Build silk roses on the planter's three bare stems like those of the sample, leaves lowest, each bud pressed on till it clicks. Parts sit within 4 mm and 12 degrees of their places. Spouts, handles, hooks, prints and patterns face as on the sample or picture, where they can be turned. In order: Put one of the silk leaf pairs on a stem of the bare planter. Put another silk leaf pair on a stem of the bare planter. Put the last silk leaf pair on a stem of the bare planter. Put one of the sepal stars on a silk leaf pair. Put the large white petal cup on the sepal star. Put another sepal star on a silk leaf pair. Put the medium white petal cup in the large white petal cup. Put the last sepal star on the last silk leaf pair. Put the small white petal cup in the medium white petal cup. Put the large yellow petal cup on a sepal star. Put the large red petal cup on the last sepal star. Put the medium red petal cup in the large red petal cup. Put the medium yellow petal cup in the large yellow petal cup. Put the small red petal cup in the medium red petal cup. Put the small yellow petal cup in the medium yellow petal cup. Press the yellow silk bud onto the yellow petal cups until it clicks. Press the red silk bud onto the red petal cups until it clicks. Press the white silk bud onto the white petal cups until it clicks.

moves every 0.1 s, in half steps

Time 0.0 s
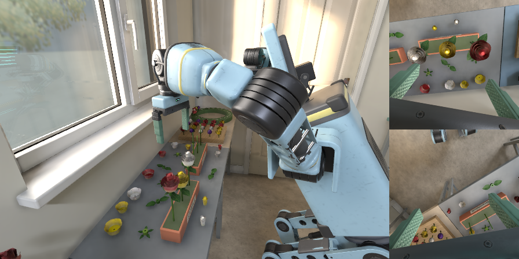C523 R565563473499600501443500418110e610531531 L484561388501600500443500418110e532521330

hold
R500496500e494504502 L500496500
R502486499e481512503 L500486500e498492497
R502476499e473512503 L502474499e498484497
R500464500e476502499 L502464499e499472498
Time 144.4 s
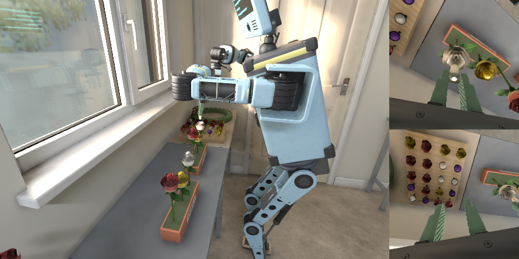C523 R527560553483599497516500401032e588516610 L506584506483598498513500401018e490531435

L502500499
hold
hold
hold
L497522499
L497544499
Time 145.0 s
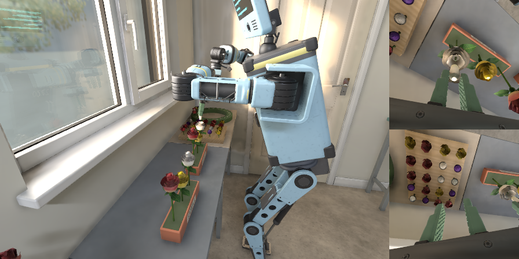C523 R527560553483599497516500401032e588516610 L506586506483598497513500401018e490532434

L497542499
L497526499
L500518500
L500520500
L500518500
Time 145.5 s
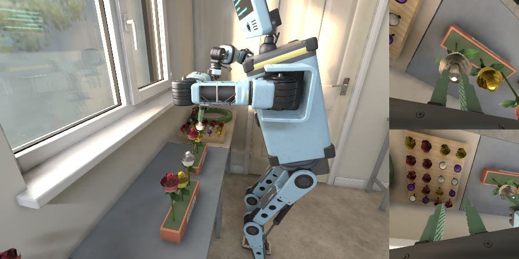C523 R527560553483599497516500401032e588516610 L506594506483598498513500401018e490537434

L500516500
L499520498
L499526498
hold
L499526498
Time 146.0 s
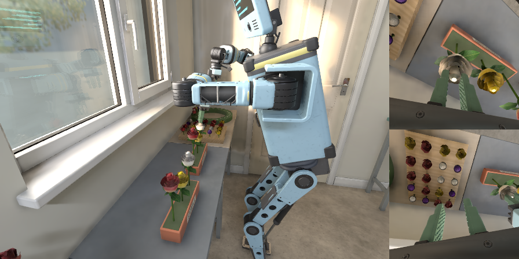C523 R527561553483599497516500401032e588516610 L506595506482598498513500401018e490538434

hold
hold
L497510499
L499500498
L499496498
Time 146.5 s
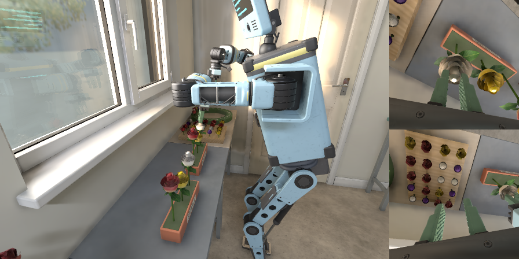C523 R527561553483599497516500401032e588516610 L506595506483598498513500401018e490538434

hold
L499496498500500500500
hold
L499496498500500500514
hold
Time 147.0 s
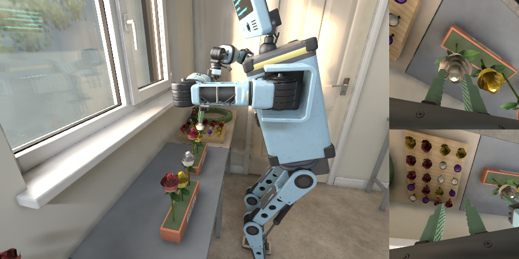C523 R527560553483599497516500401032e588516610 L505594506483598498513500401032e490538434

hold
hold
L500498500
L498484501
L496468500500500500506
L483454492e497468488
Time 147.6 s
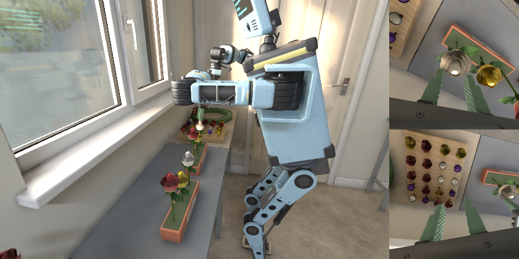C523 R527560553483599497516500401032e588516610 L505589505483598498513500401038e490536434

L466446484500500500520
L442450475
L425464467499500498508
L418480464
L420494467
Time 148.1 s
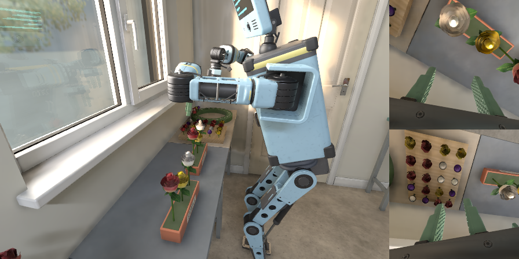C523 R527561553483599497516500401032e588516610 L487580498483599498513500401060e488530424

L436502474
L455506481499500503500
L477504491
hold
hold
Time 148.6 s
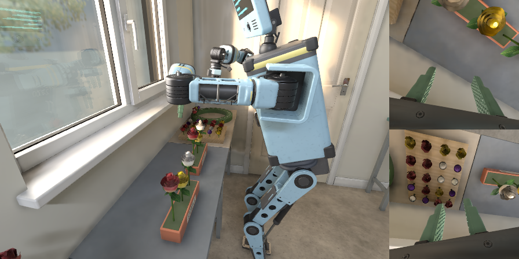C523 R527560553483599497516500401032e588516610 L479580494482598498513500401060e487531419

L500500500
hold
hold
hold
hold
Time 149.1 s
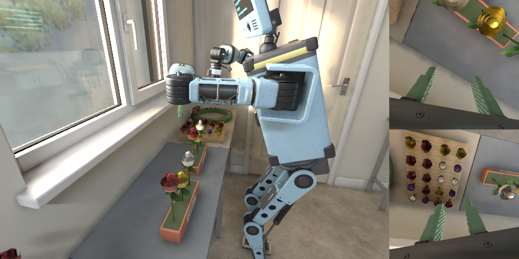C523 R527560553483599497516500401032e588516610 L479580494482598498513500401060e487531419

hold
hold
hold
hold
hold
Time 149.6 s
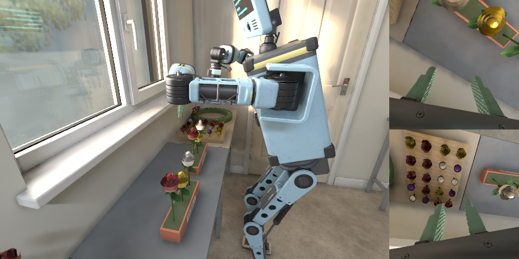C523 R527560553483599497516500401032e588516610 L479580494482598498513500401060e487530419

done
